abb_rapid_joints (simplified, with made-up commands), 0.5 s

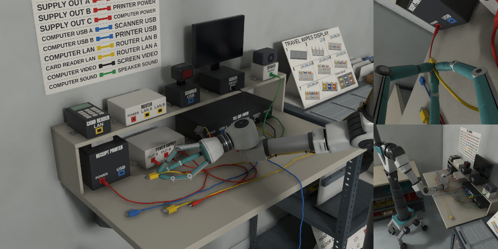R joints 4 35 -17 78 -63 34 -91, 631 -205 902, 71 63 -32, -24 -21 -95, 3, tips 0 -11 199, 7 1 200, -6 1 199. Torso joints 483. Base. Camera 107 860 1621, 35 -84 -42, -93 -38 -1
MoveAbsJ [4.0,35.4,-16.9,77.8,-63.1,33.8,-91.2], v10, fine, tool0;
g_MoveTo 3.4;
Set_thumb [0.0,-10.9,198.8];
Set_index [7.0,1.4,200.0];
Set_middle [-6.1,1.3,199.3];
Set_torso [482.5];
Set_base [0.0,0.0,0.0];

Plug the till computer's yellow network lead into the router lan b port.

MoveAbsJ [1.7,37.6,-15.5,80.8,-62.4,34.0,-90.1], v50, fine, tool0;
g_MoveTo 0.0;
Set_thumb [0.0,-7.4,198.1];
Set_index [-0.3,-2.3,197.1];
Set_middle [1.3,-0.2,196.5];
Set_base [0.1,0.1,0.0];
